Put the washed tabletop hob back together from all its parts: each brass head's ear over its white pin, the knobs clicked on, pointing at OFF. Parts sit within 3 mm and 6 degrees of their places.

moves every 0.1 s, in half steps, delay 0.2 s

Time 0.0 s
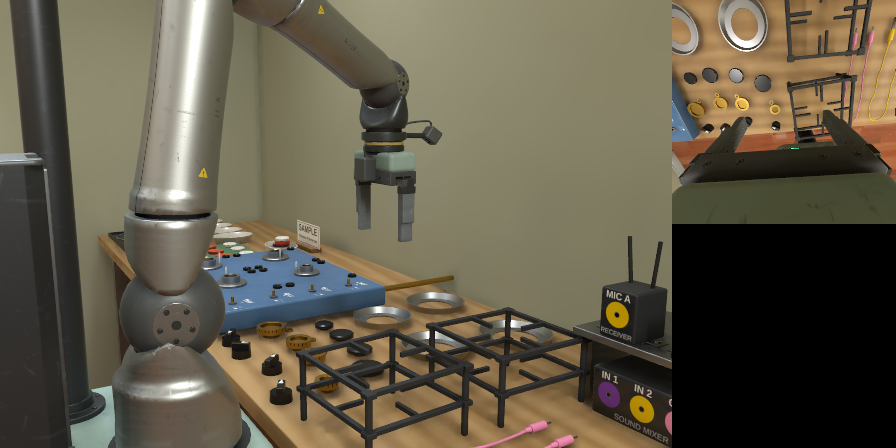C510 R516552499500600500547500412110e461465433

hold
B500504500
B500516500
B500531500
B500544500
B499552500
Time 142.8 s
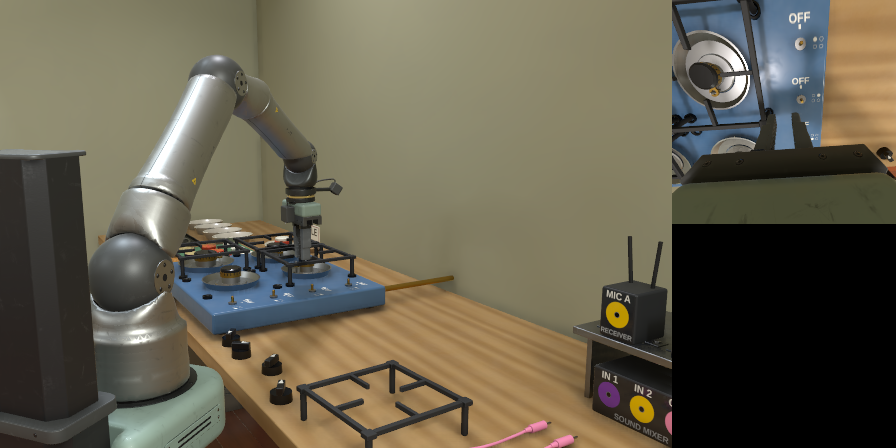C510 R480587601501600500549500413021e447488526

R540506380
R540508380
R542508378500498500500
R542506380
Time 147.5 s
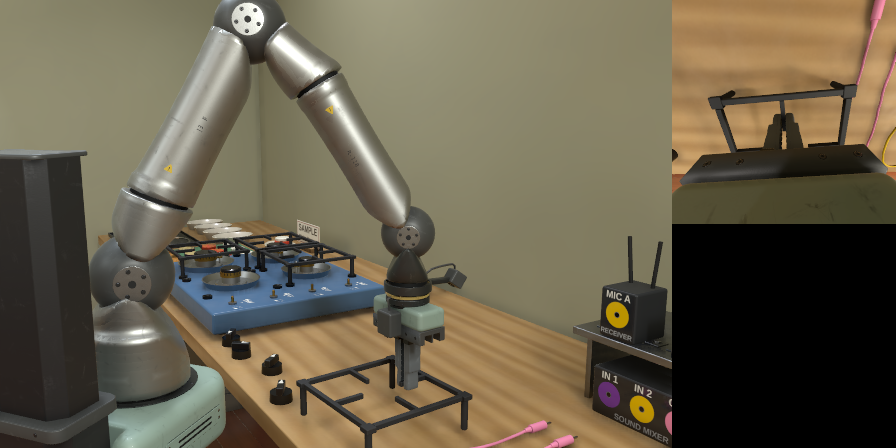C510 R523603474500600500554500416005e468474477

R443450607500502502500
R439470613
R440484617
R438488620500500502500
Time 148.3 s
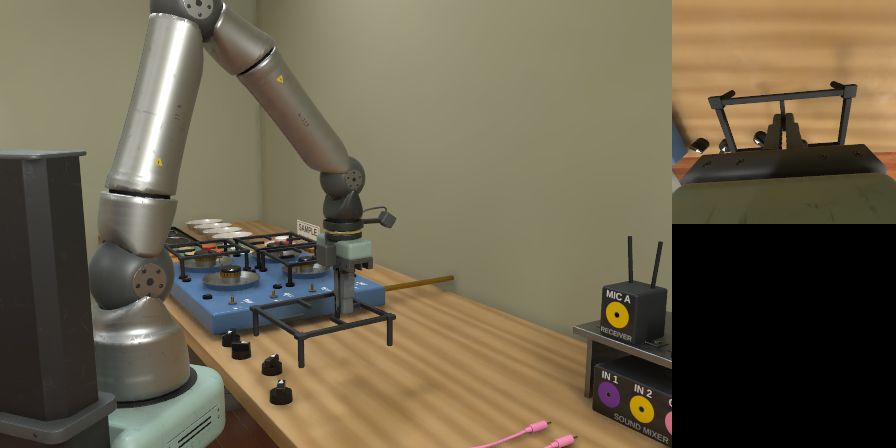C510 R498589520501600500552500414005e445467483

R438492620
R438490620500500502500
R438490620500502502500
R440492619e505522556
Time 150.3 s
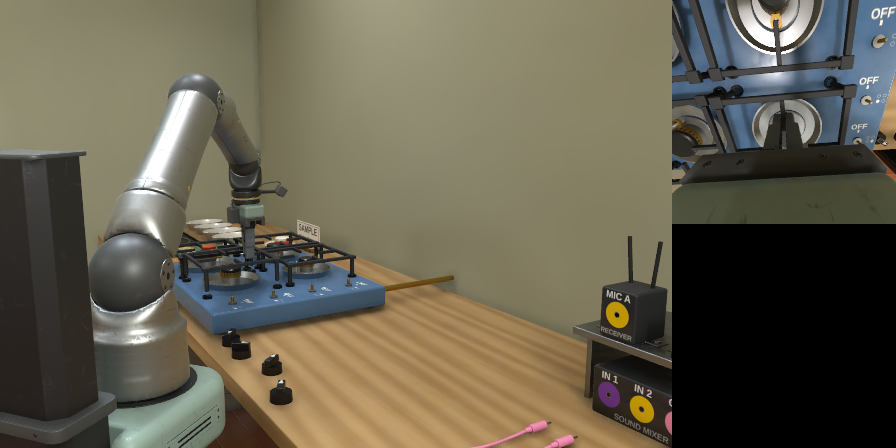C510 R445589624501600500547500412005e435498539

R504510496
R502512498
R500512498498500502500
R500510498
R500508500
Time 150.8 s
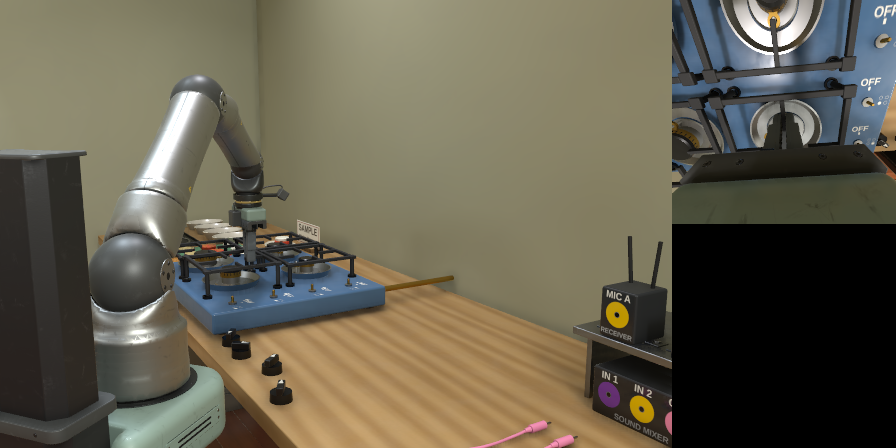C510 R445591623500600500547500412005e436499540

hold
hold
R500504500500500500512
hold
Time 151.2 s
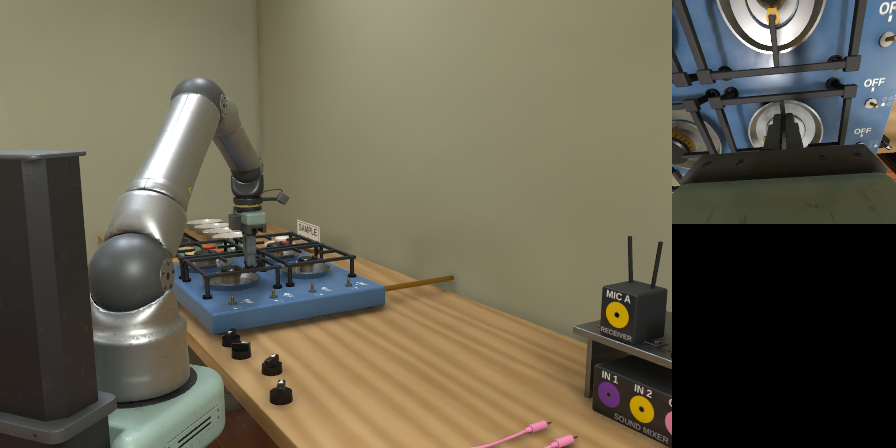C510 R445593623500600500547500412005e436500540

hold
hold
hold
R500476496
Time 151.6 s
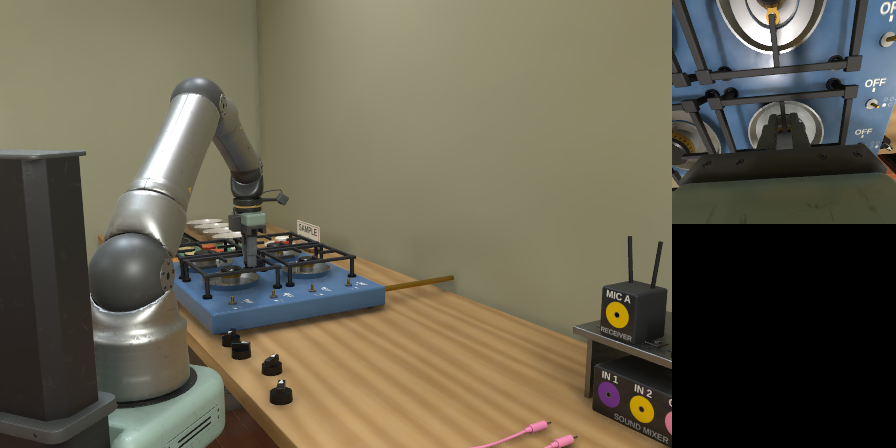C510 R445594623500600500547500412017e436500540

R501454488500502502500
R504454453500510500500
R507468413500518500500
R508486385500524500500
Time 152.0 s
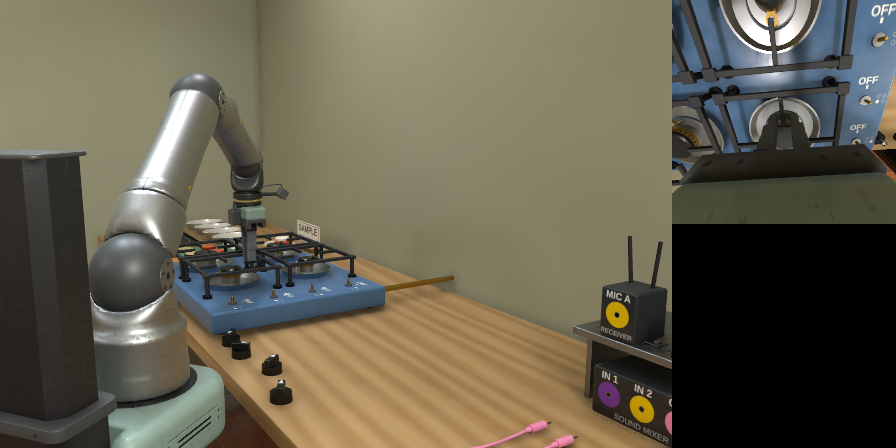C510 R445589622499600500547500412017e436497538

R511504373500526500507
R509516373498526500500
R509520371498528500500
R509522371500528500500
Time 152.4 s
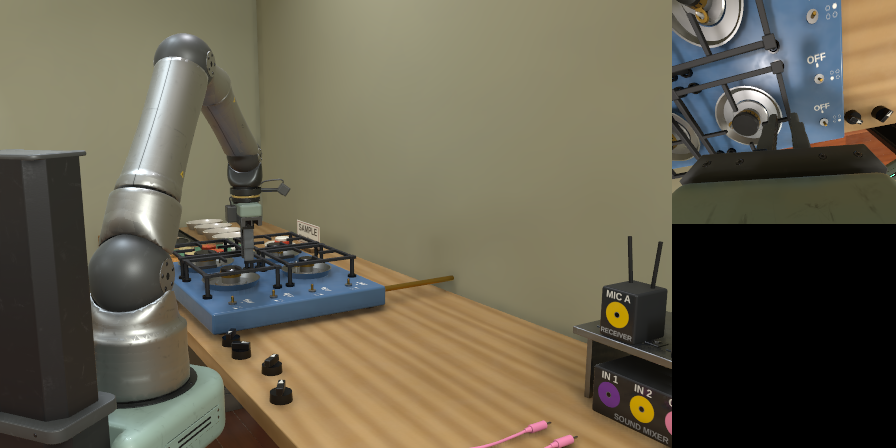C510 R447586599499600501531501405020e434481521

R509522371500526500500
R509526371498526500500
R509532373498526500500
R510544379498526498500
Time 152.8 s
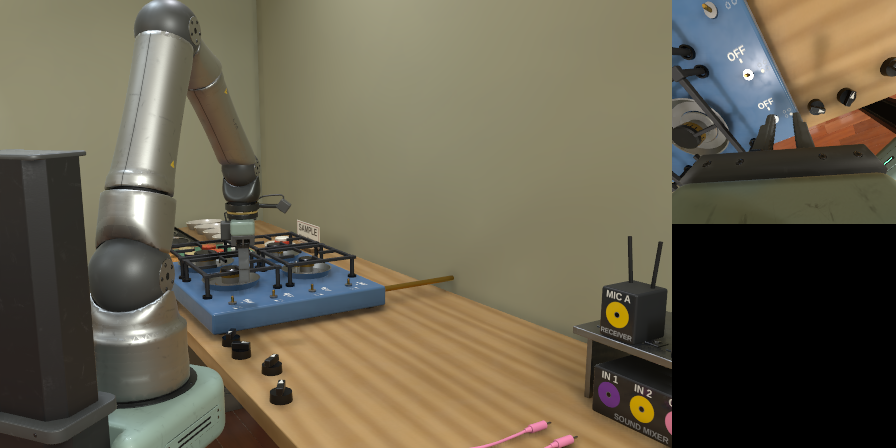C510 R449590570500600501510501401024e432471504

R509554391498524498500
R506556427498516500500
R503552464
R501532486498502500500
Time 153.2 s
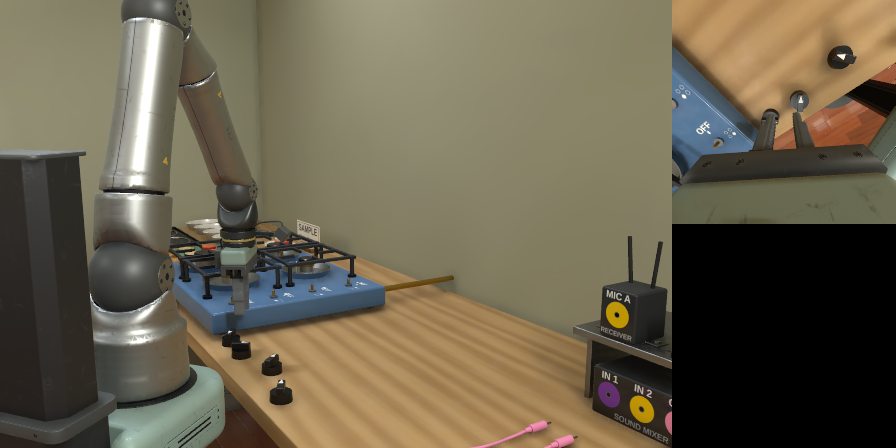C510 R451600543500600501491501400024e432468493

hold
hold
hold
hold
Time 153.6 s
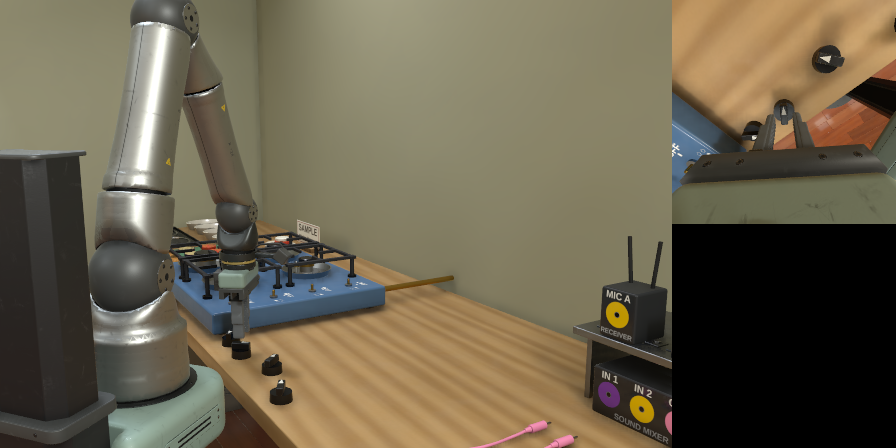C510 R451607538500600500487500401024e434469498

hold
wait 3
R498512500502502500500
R496524500502504500500
R498526500
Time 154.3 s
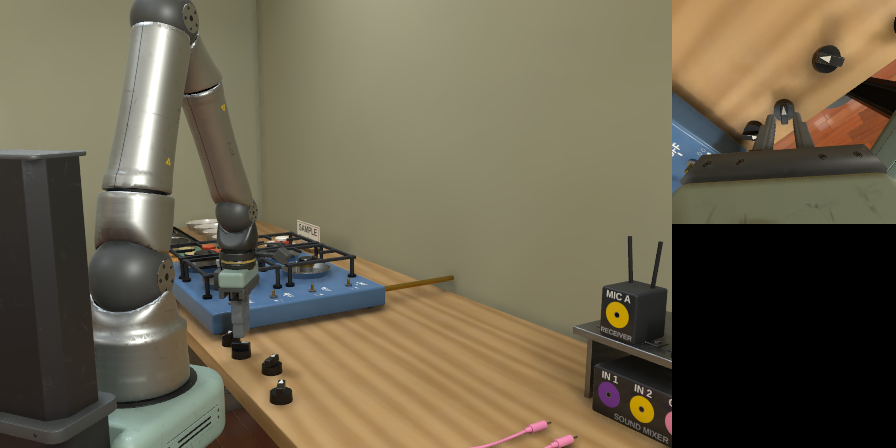C510 R452607538500600500487500401024e434469498

R500524500
R500518502
R500510502
hold
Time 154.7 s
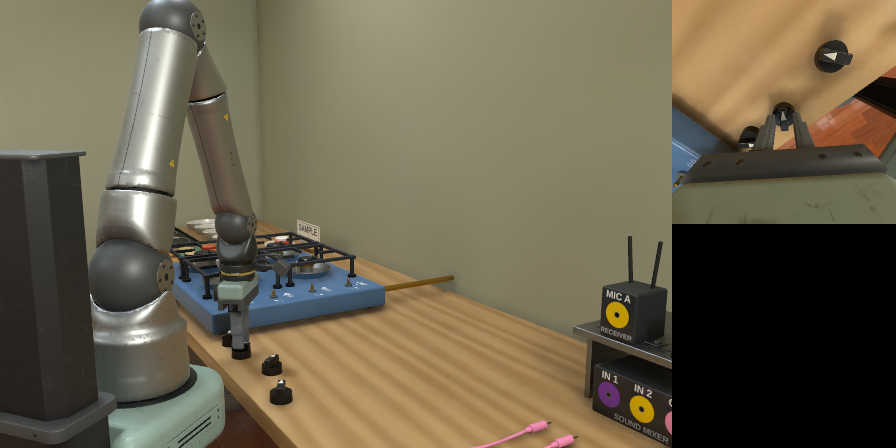C510 R451613538500600500486500401024e435471503

hold
R500500500500500500475
hold
hold
hold
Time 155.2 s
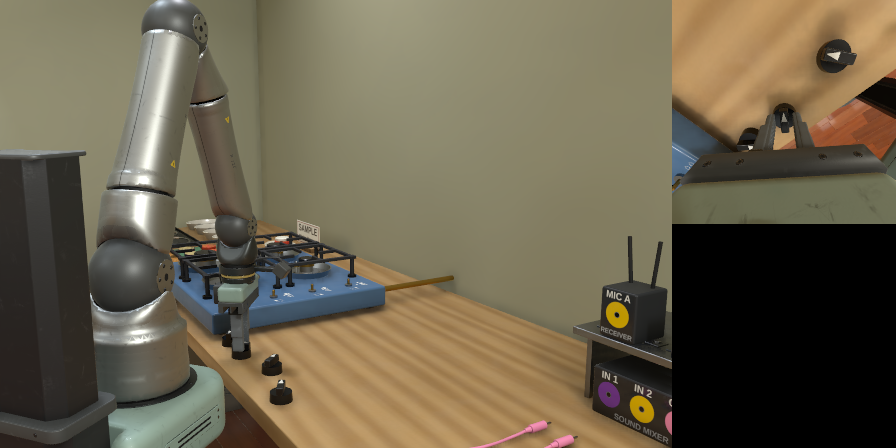C510 R451613538500600501486501401015e436472504

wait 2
R503480514500496500500
R507458536500488500500
R514444569500476500500
R520442597500466500500
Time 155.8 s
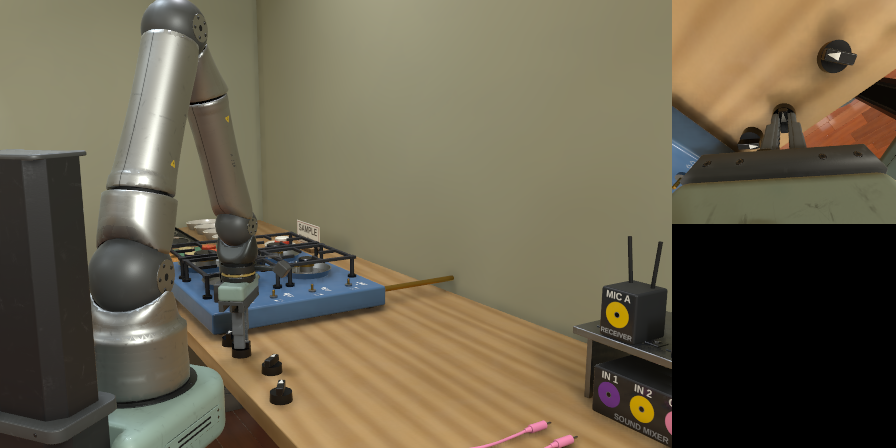C510 R451612540500600501487501401010e435471503

R522452597500464500500
R519464585500470500500
R516470573500474500500
R516474569500476500500
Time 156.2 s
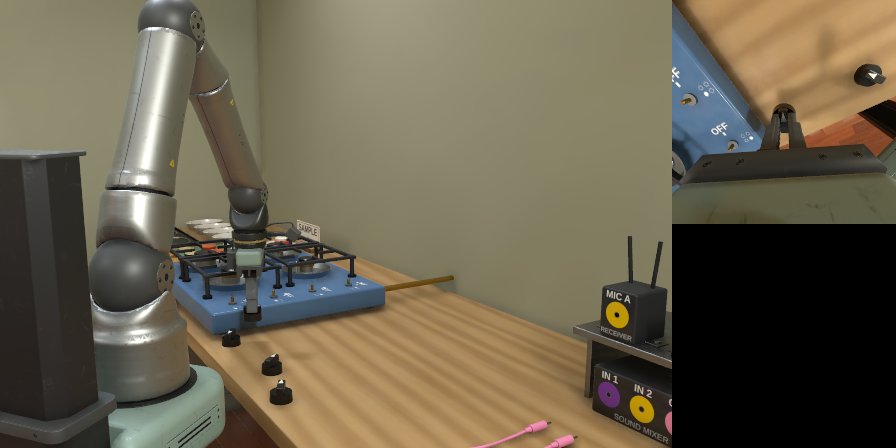C510 R455600558500600500510500400010e435471503

R519472589502470500500
R523472606502462500500
R519492589500468500500e528532548
R513510557502480500500
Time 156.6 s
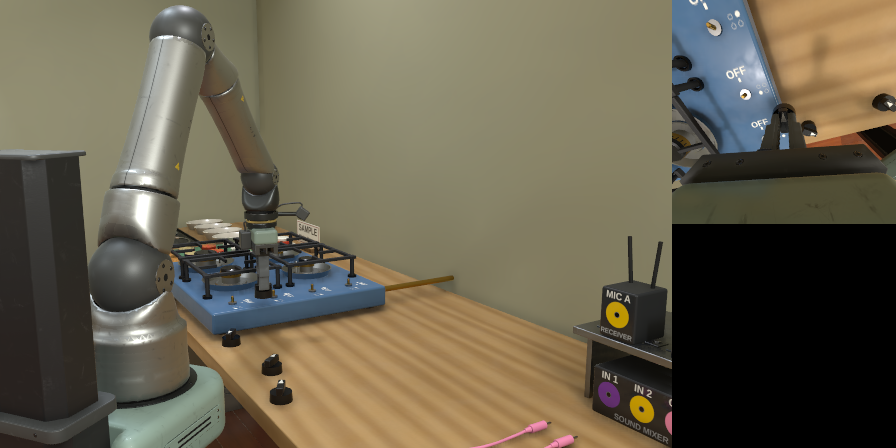C510 R459593576500600500531501405010e438475510

R506510528502490500500
hold
hold
hold
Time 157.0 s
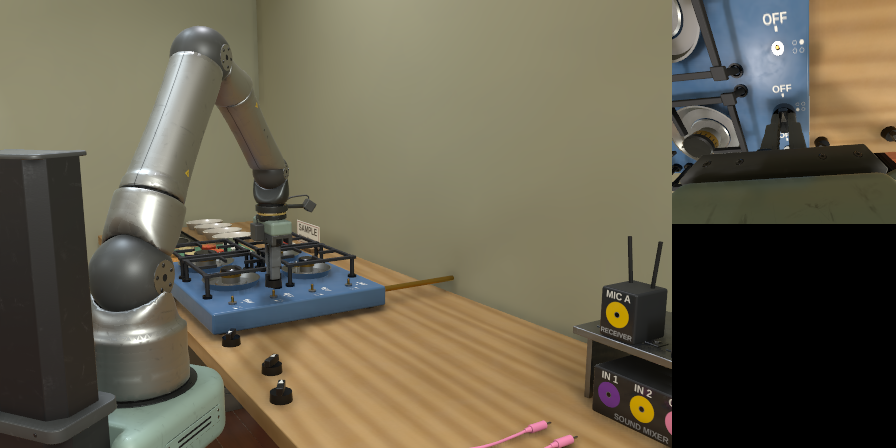C510 R462593590500600501547501412010e442481519

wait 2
R500506500
R500512500500502498500
R500520498
R500524498
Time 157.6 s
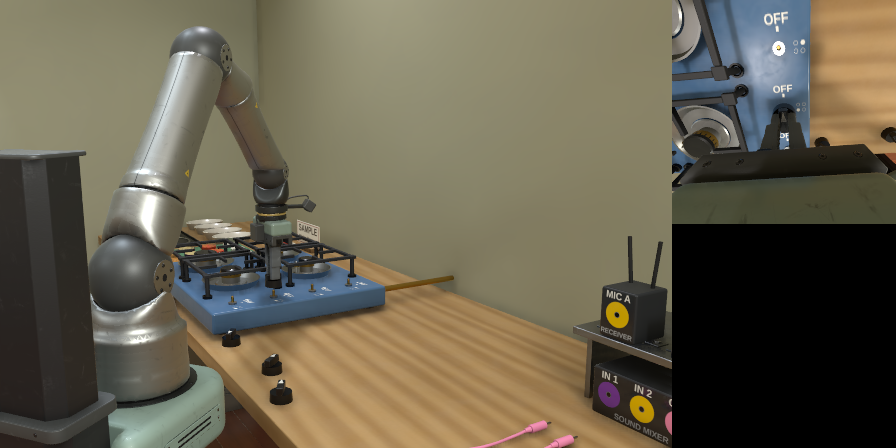C510 R462593590500600501547501412010e442481519

R502520500
R500514500
hold
hold
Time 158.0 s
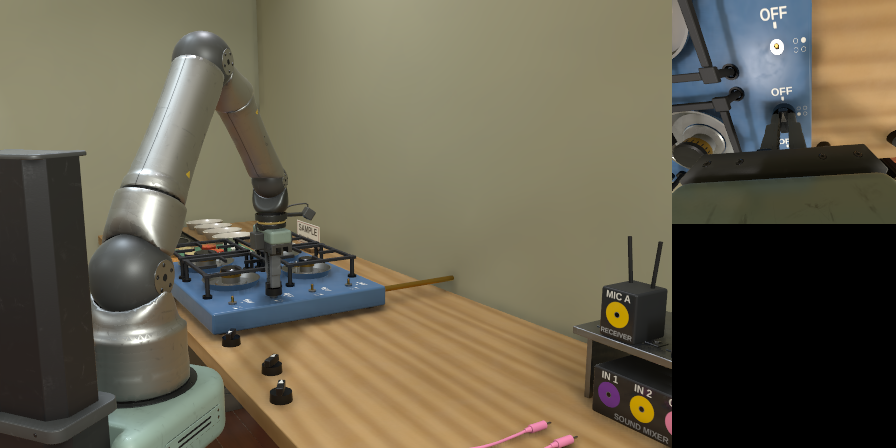C510 R462598589501600501547500412010e443483521

R500512500
R500520500
R500528500
R500534500
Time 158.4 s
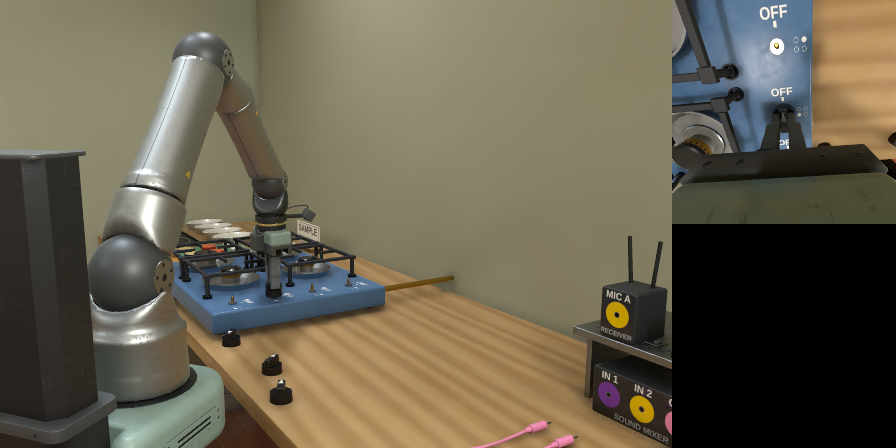C510 R462598589501600501547501412010e443483521

R502534500
R502532500
R502520500
R500506500
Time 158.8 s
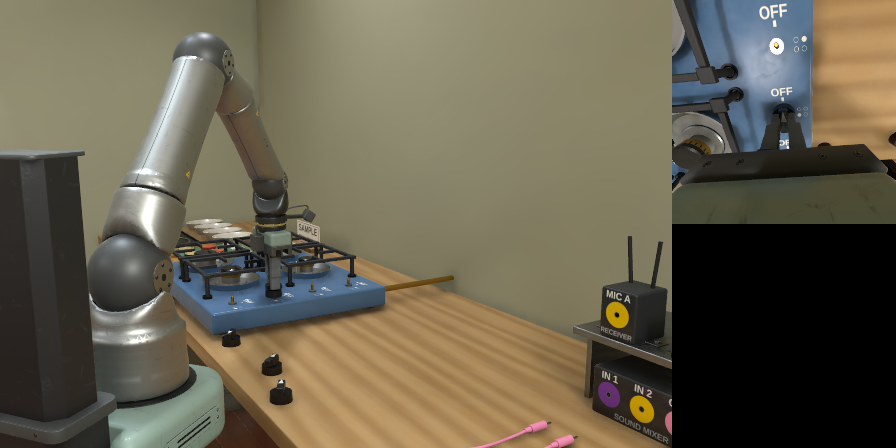C510 R462599589500600501547501412010e443483522

R500500500
R500498500
R502496500
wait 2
R500500500
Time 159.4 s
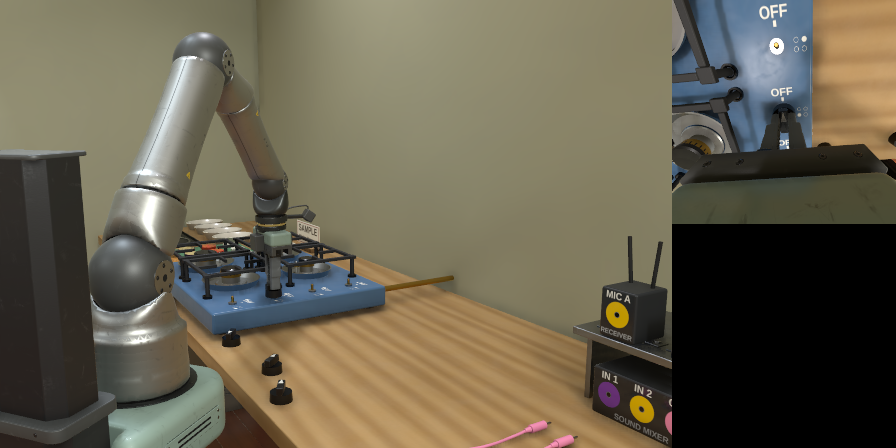C510 R462599589500600501547501412010e443483521

hold
hold
hold
R500500500500500500512
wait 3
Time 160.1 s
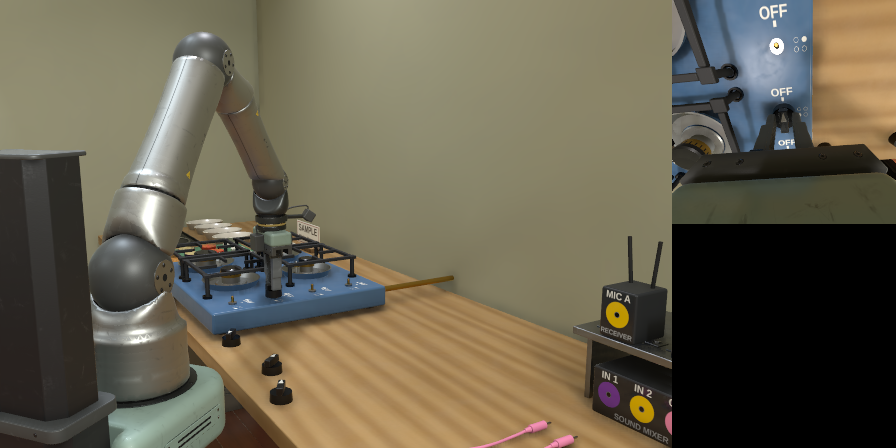C510 R462599589500600501547501411022e443483521

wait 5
R500502500
hold
hold
hold
R500482498
R498464494500496500500
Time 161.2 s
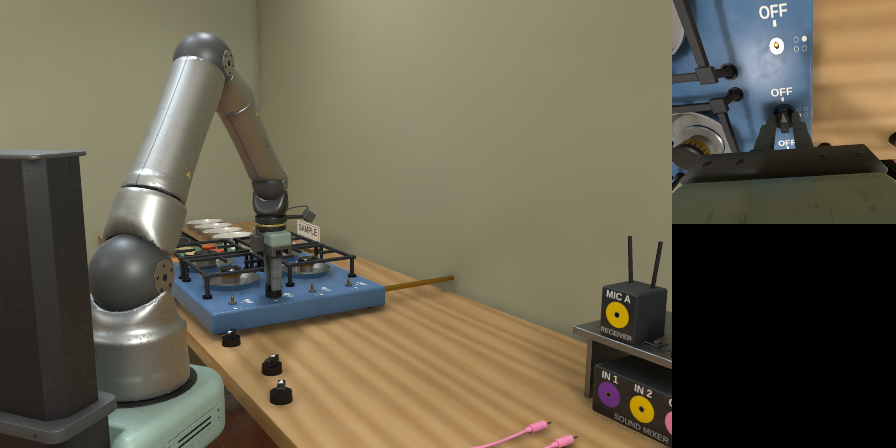C510 R462599589500600501547500412022e443483521

R486466473500478500500
R472480448500458500503
R462492429500442500500
R457504419498434500500
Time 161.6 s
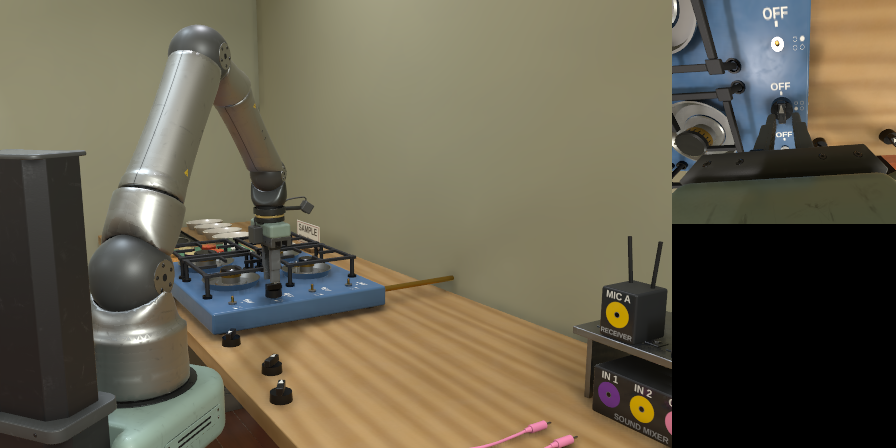C510 R461593587500600501553500415022e442480517

R457514417498434500500
R457522419500434500500
R459538423500436500500
R464552431498444500500
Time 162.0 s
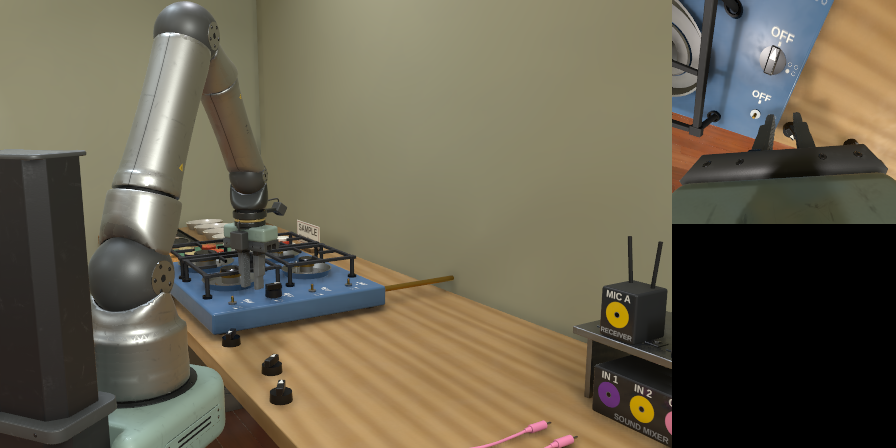C510 R452594570500600501586500449025e439473505

R476552456498464500500
R488544481500484500500
R498526494
hold
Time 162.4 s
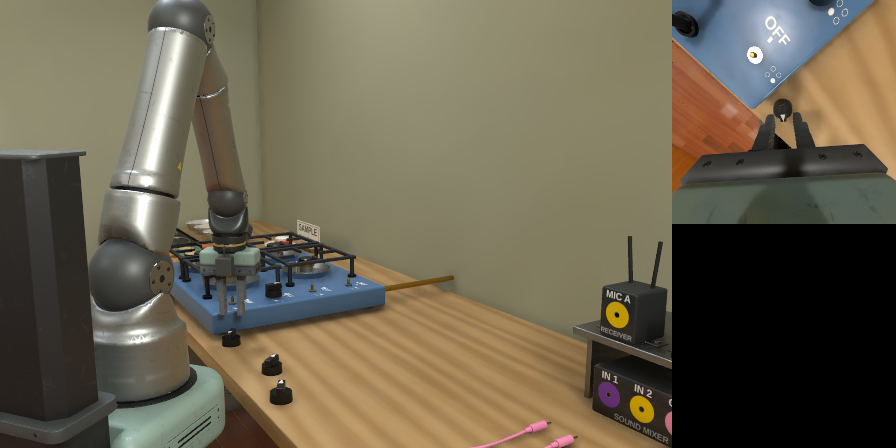C510 R444604555500600500599500487025e439472502

R500500500
hold
hold
hold
hold
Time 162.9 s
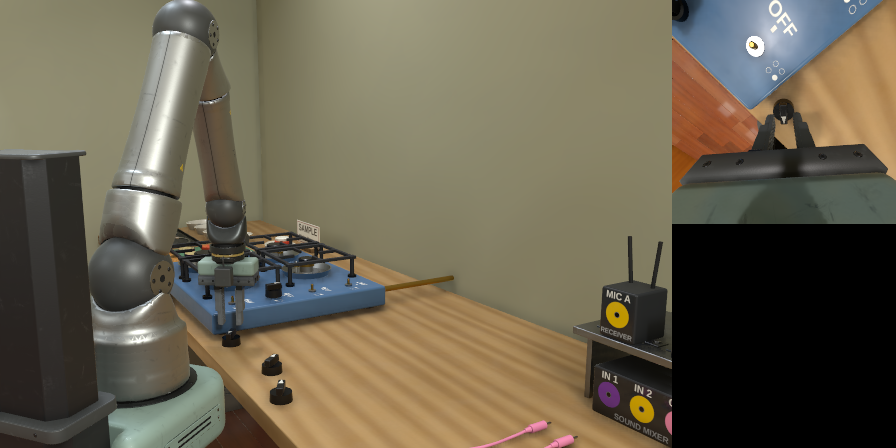C510 R444607555500600501599500489025e440473505

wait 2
R500512500498500500500
R498522500
R498526500
R500524498
R500518500
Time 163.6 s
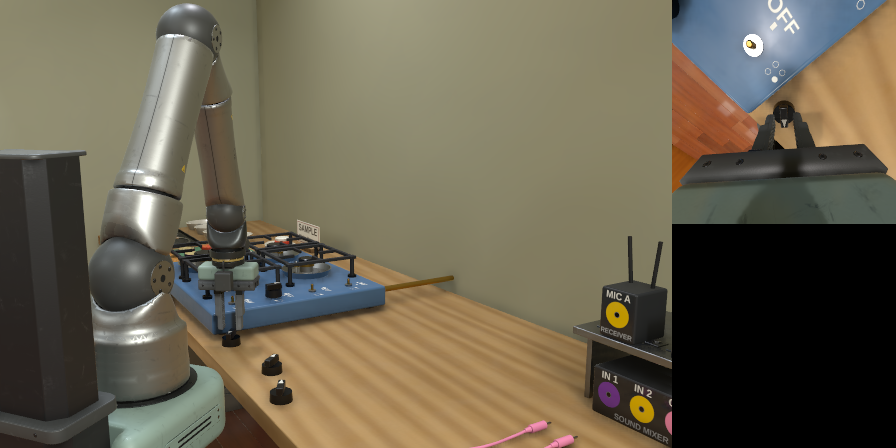C510 R444610555500600500599500489025e440474507

R500508500
R500502500
hold
hold
